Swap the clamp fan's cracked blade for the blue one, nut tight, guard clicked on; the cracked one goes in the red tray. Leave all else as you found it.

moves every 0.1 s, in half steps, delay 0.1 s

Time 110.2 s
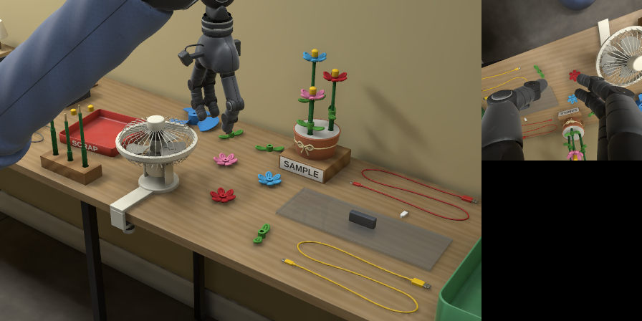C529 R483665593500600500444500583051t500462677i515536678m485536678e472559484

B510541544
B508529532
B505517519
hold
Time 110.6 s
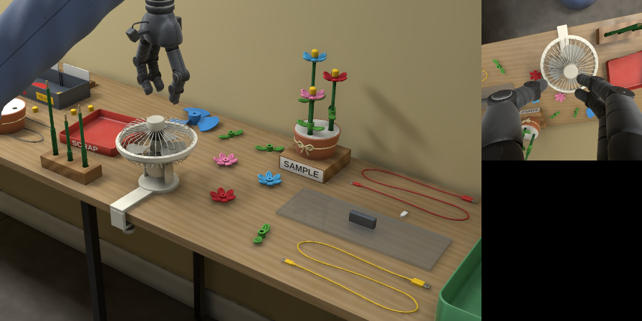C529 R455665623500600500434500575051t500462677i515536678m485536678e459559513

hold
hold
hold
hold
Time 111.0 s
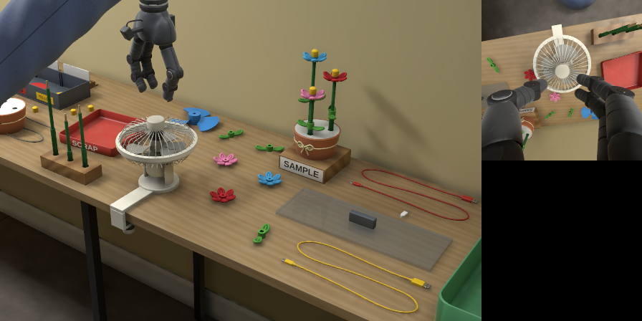C529 R454665625500600500433500574051t500462677i515536678m485536678e458559516

hold
hold
hold
hold
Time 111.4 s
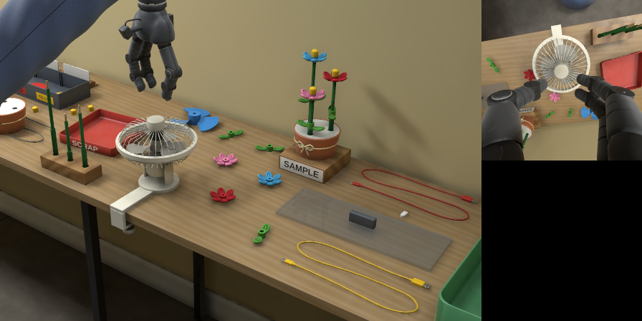C529 R453665626500600500433500574051t500462677i515536678m485536678e458559516

hold
R497514497
R496534492
R495552490
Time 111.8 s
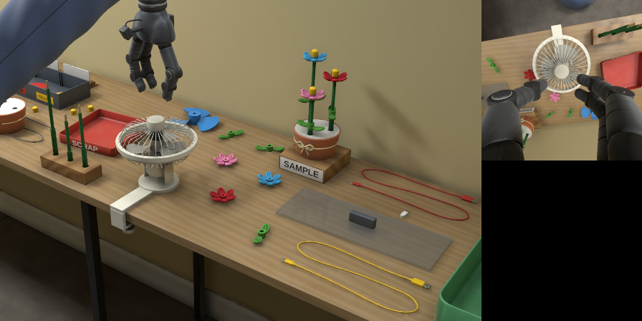C529 R453666625500600500433500574051t500462677i515536678m485536678e458559516

R495560490
R496560492
R496554494t500504500i500496500m500496500
R497540497t500512500i500488500m500488500
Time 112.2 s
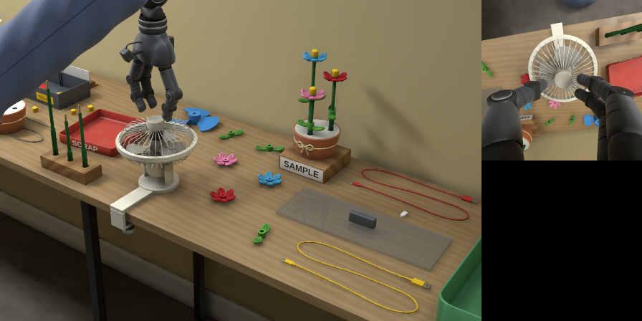C529 R453678624500600500433500574051t500462677i515536678m485536678e464566517

R497528497t500512500i500488500m500488500
R496512499t500511500i500489500m500489500
R499506497t500507497i500494498m500495498
R499506496t500520491i500485494m500485494
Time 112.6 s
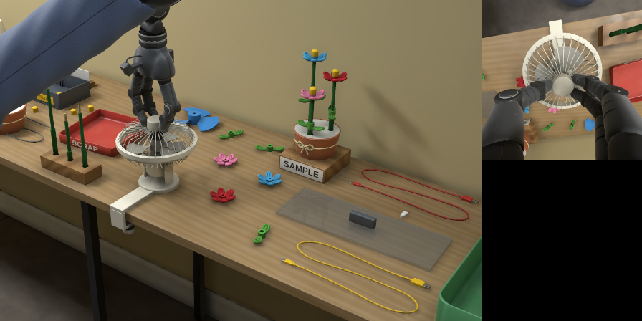C529 R452684624500600501433499574033t500472677i515527678m485527678e467570518

Rt500533484i500474490m500476490
Rt500534483i500473489m500474490
Rt500534483i500472489m500473490
Ri500472490
R497496497
R497490497
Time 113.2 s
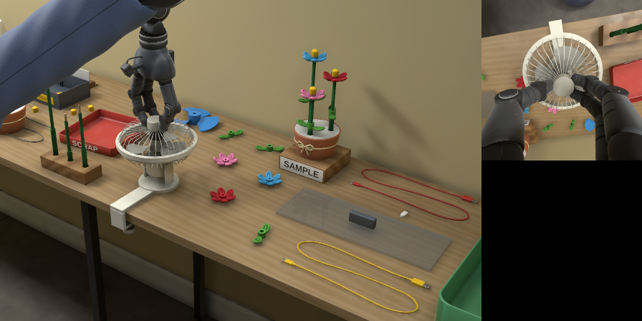C529 R453685624499600501433499574028t500475675i515526677m485525677e467570517

R497482497
R497472497
R497456497
R501452496
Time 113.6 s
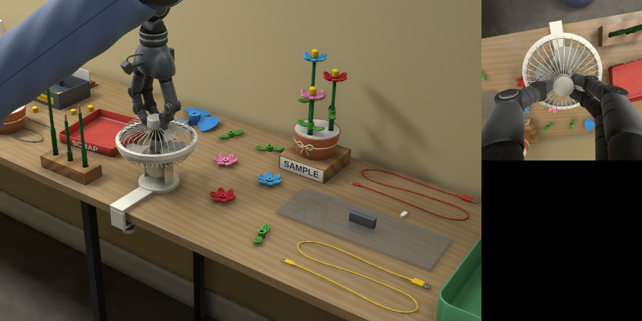C529 R452682624499600501433499574027t500475675i515526677m485525677e466569517

R515450486
R533450471e479482463
R554466447e477486445
R572484432e461472440
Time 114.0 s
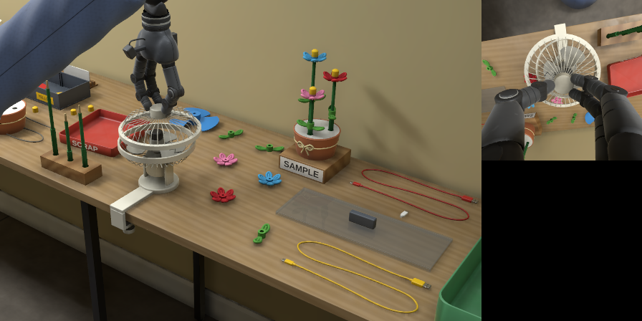C529 R456673621500600500433500574026t500476675i515525677m485524677e462564512

R584496423e459476440
R584496423e471490443
R586498422
R589496421
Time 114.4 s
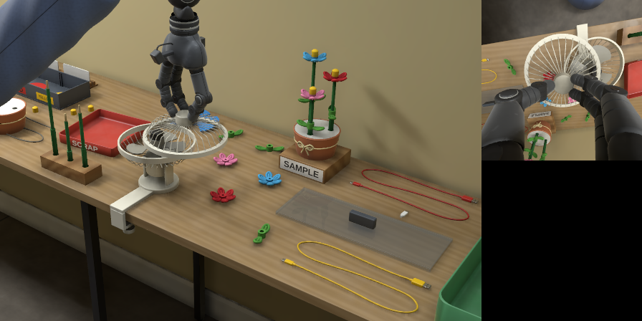C529 R472671606499600500433499574026t500476675i515525677m485524677e454561498

R586496422
R584496423t500532485i500473489
R586496422
R584496421e498514470
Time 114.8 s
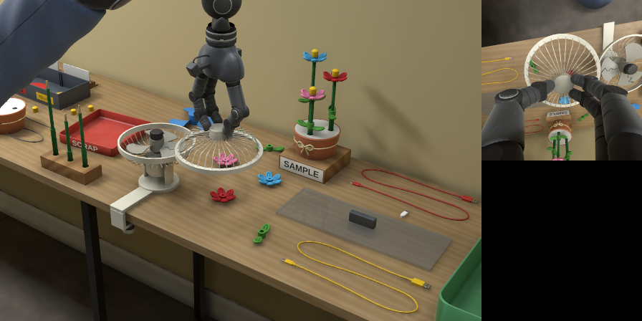C529 R491671590499600501433499574026t500476675i515525677m485524677e451562488

R584496421e500514475
R586498422
R586496422
R586496424
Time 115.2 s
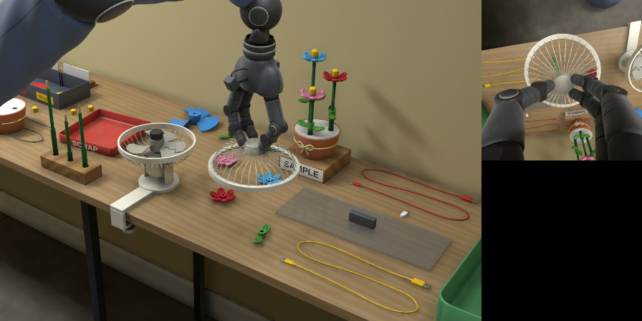C529 R509671573499600501433499574026t500476675i515525677m485524677e449563481

R586500424
R585508426
R581526431
R570550439
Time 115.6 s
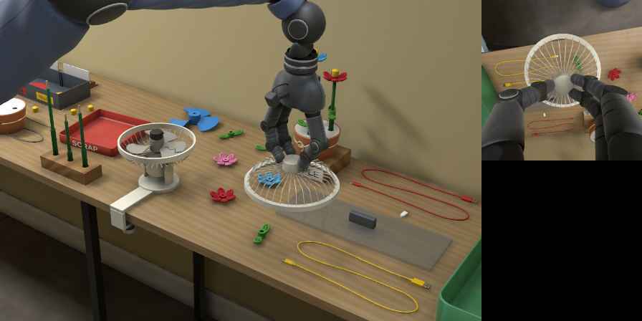C529 R528672557499600501433499574026t500476675i515525677m485524677e449564480

R546578459
R522600478
R508606494
R500602500
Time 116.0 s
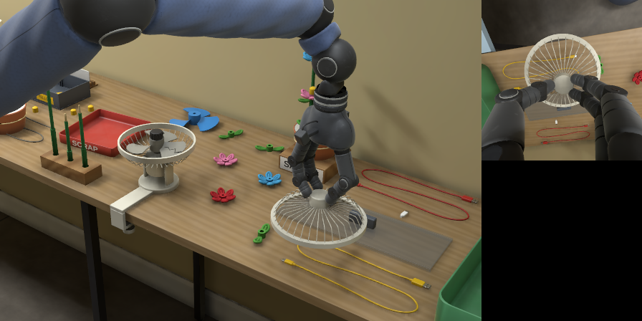C529 R538687548499600500433499574026t500476675i515525677m485524677e455571479

R497586503
R495568502
R496548501
R497532501t500524490i500479493m500480493
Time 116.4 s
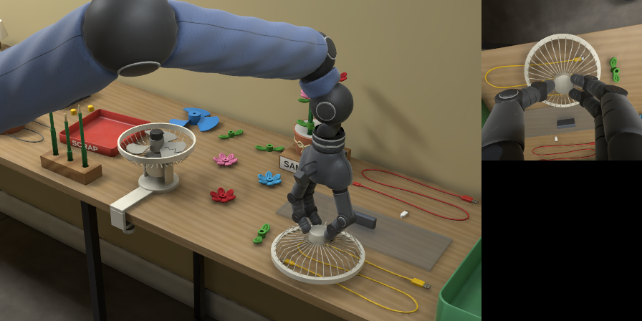C529 R539706548499600500433500574026t500476675i515525677m485524677e461580477

R498516499t500508497i500493498m500493498
R499510497t500499500i500501500m500501500
Rt500498500i500502500m500502500
R500510500t500497500i500502500m500502500
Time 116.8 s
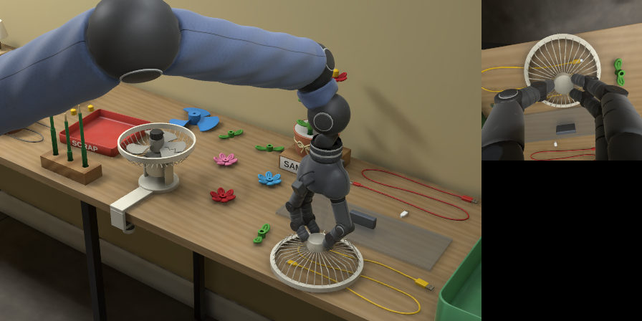C529 R538710548500600500433500574028t500475675i515526677m485526677e462582477

Rt500496500i500503500m500503500
Rt500491501i500506500m500507500
Rt500491502i500508501m500508501
Ri500505501m500506501
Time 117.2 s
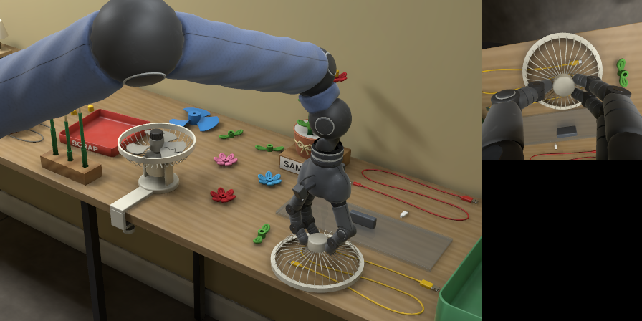C529 R539712548500600500433500574038t500470675i515531677m485530677e463583477

Ri500502501m500502501
hold
R497498501
R497498503
hold
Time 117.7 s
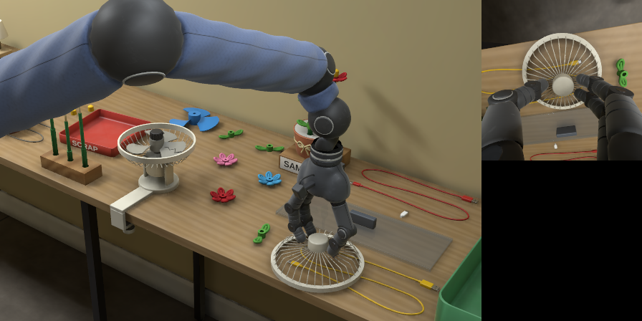C529 R539712548500600500433500574049t500464677i515536678m485535678e463583477

hold
hold
R498474499t500492500i500507500m500507500
R498450499
R498426499t500494500
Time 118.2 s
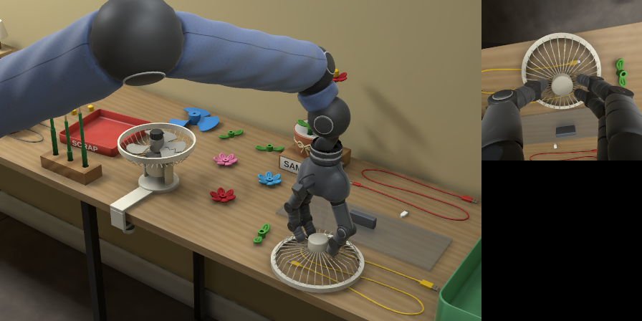C529 R539711548500600500433500574052t500462677i515536678m485536678e462582477

R495414502500502500500t500506500i500495500m500495500
R485402512500512500500t500508500
R471400524500524500500t500510498i500492499m500492499
R446418545500534500500t500503500i500497500m500497500
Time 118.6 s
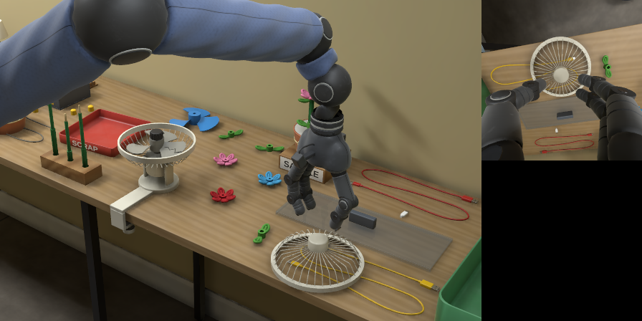C529 R537694549500600500435500576053t500462677i515537678m485537678e457575478

R425446563499538502500t500504500i500495500m500495500
R415476574499538502500t500507499i500494499m500494499
R412492578499538502500t500523493i500482495m500483495e514510509
R410498577501540503500t500504499i500496499m500496499e504488525
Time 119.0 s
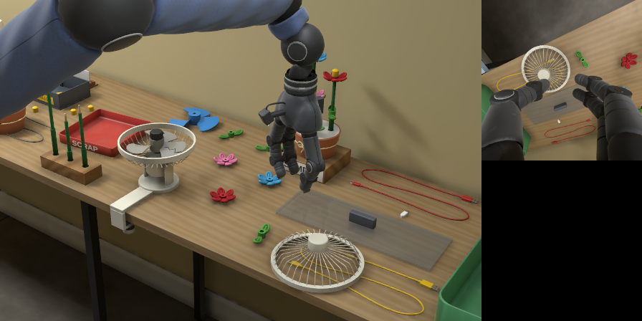C529 R524681561501600500457501590041t500468676i515532678m485531678e454571477

R410498577501540503500t500494502i500503501m500503501e505486529
R408498576502538501500i500508503m500508503e517504525
R408500578502538501500
R413500576501538503500e528516529
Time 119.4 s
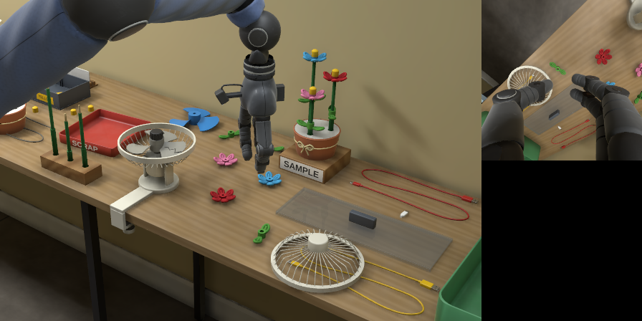C529 R506681577501600499484501599035t500471676i515528677m485528677e455569481

R410500577501540503500e512488546
R410498577501538503500e510484552
R408496576501538503500e521500550
R411500575501538503500
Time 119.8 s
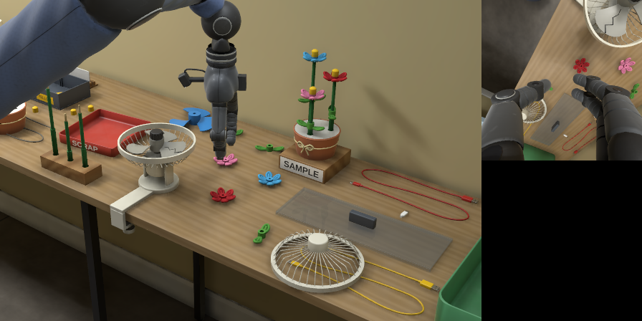C529 R488681593501600499512501599039t500469676i515530678m485530678e457568490

R411500575502540501500
R410500577502538501500
R411498575502538501500
R413500574501538503500e525508570
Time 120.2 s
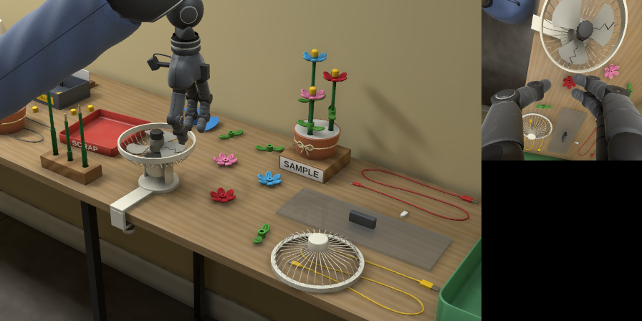C529 R469682609501600499539500592039t500469676i515530678m485530678e463570502

R420504566501534503500
R441522547501528503500
R465538528504522501500t500504500i500496500m500496500
R483542513504512501500t500511500i500488500m500488500
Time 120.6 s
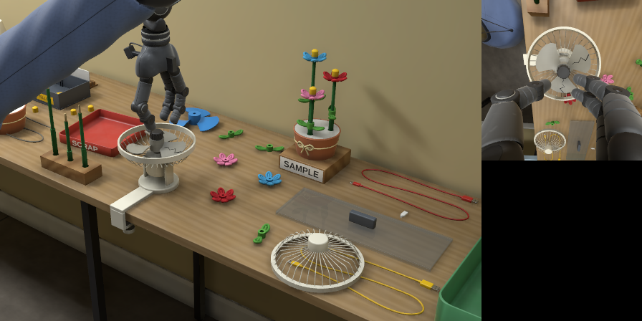C529 R454684622501600499560500580039t500469676i515530678m485530678e467570517

R492534504t500511500i500488500
R496516499t500501500i500499500m500499500
Rt500508497i500494498m500494498
R498498499t500521491i500485494m500485494
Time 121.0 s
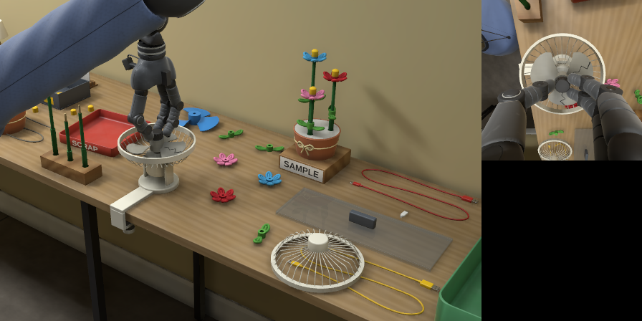C529 R452691624500600500565500576021t500477677i515520678m485521678e470574520

Rt500534483i500473488m500473489
Rt500535481i500474488m500474488
hold
R500496500500494500500m500475489
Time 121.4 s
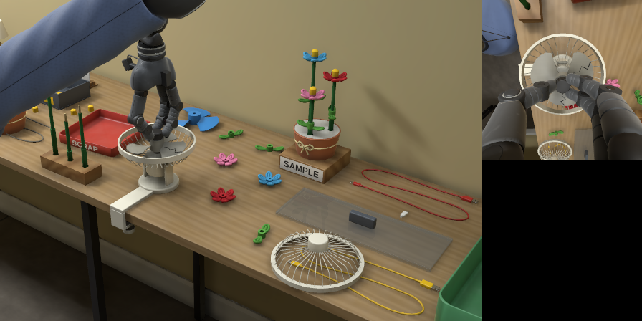C529 R451691624500600500565500576015t500480675i515517677m485517677e471575520

R500496500500462500500
R500496500500424500500e493488502
R500496500500404500500
R500496500500400500500
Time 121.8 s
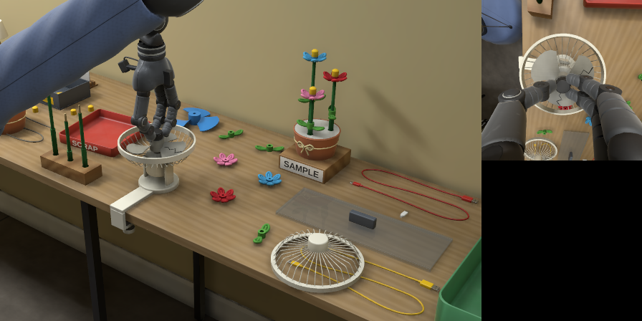C529 R452691624500600500542500591014t500480675i515517677m485517677e470573520

R500496500500398500500
R500496500500400500500e486482504
R499496502500400500500
R499496502500400500500
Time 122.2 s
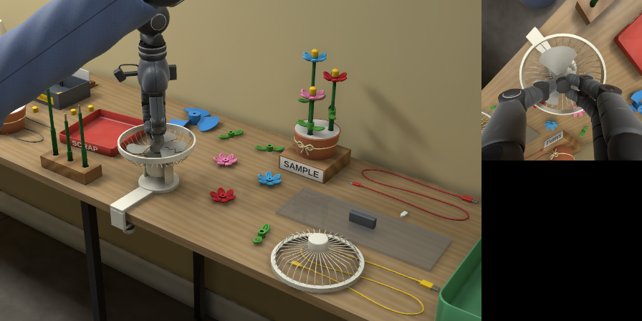C529 R452691624500600500473500596014t500480675i515517677m485517677e467570520

R499496502500400500500
R499496502500398500500e485480506
R497496501501400498500
R497496501501400498500
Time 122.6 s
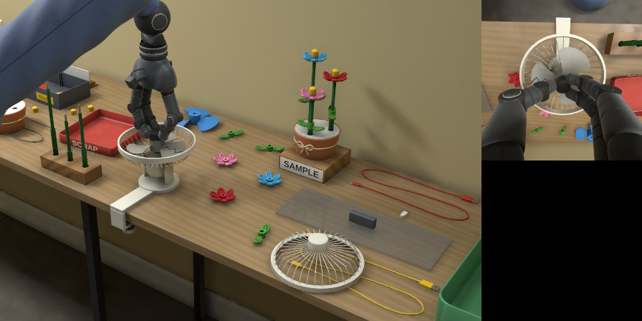C529 R452691624500600500416500555014t500480675i515517677m485517677e464565521

R497496501500400500500
R497496501500400500500e487482506
R496496501502400501500
R496496501502398501500
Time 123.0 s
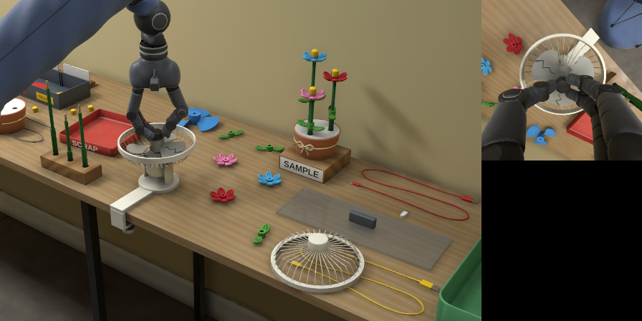C529 R453691624500600500401500487014t500480675i515517677m485517677e461561522

R496496501500400500500e484480509
R496496501501400498500
R494496500501400498500
R494496498500402500500
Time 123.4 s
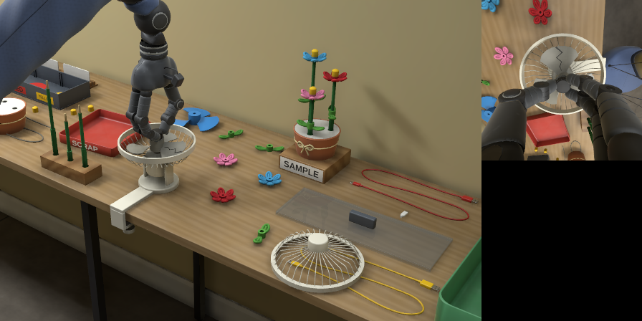C529 R452691625500600500434500425014t500480675i515517677m485517677e457557524

R494496498500402500500e482482509
R494496498502400501500
R494496498502400501500
R495496496500400500500e484482509
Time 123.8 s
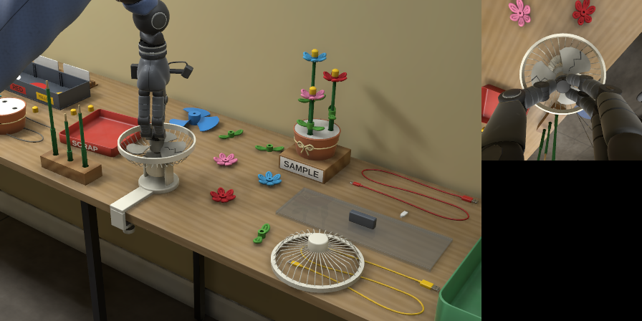C529 R452691625500600500499500400014t500480675i515517677m485517677e453553525

R495496496500402500500
R495496496500400500500
R497496497502400501500e483484507
R497496497502400501500
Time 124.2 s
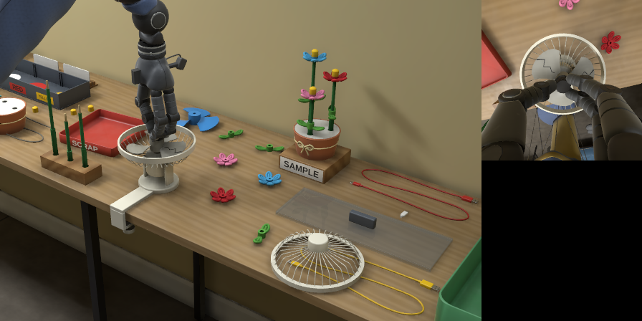C529 R452691625500600500565500424014t500480675i515517677m485518677e449548527

R497496497500400500500
R499496497500402500500
R499496497500410500500t500523490i500484494m500483493
R499496497502442501500t500506498i500496499m500496499e503504499
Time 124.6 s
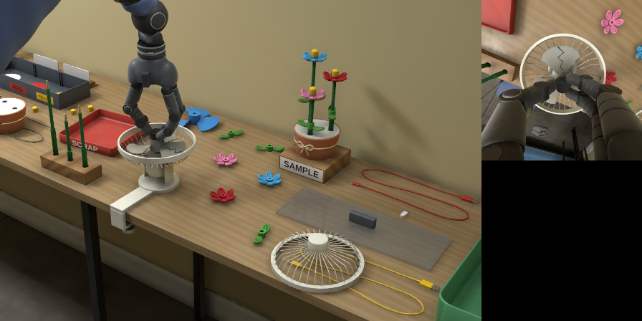C529 R451691624500600500599500486014t500480675i515517677m485518677e444544529

R499496497500472500500t500499500i500501500m500501500e517516493
R499498497500486500500t500498500i500502500m500502500e527524490
R498498499500500500500t500498500i500503500m500503500
R498498499500540500500t500498500i500503500m500503500
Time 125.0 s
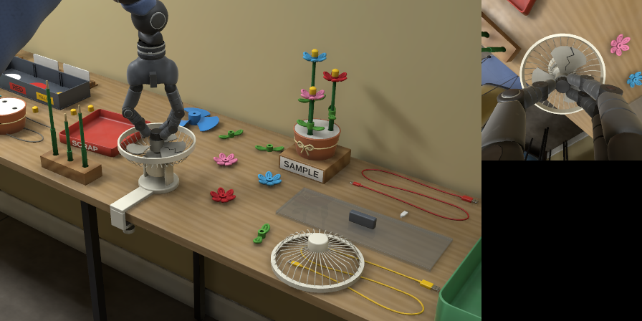C529 R451691624500600500599500515019t500478676i515519677m485519677e445546528

R498498499500578500500t500498500i500503500m500503500
R498498499500596500500t500498499
R498496499500600500500t500499500i500503500m500503500
R498496499500598500500t500498501i500503501m500503501
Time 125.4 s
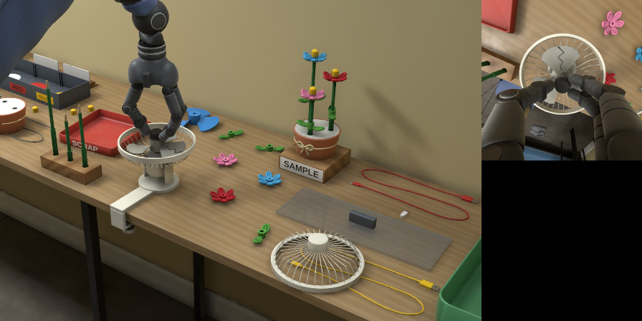C529 R452691624500600500595500470025t500475676i515522677m485523677e449549526

R498496499500598500500i500503501
R498496499500598500500t500498501i500503501m500502501
R498498499500598500500i500502500
R498498499498598499500
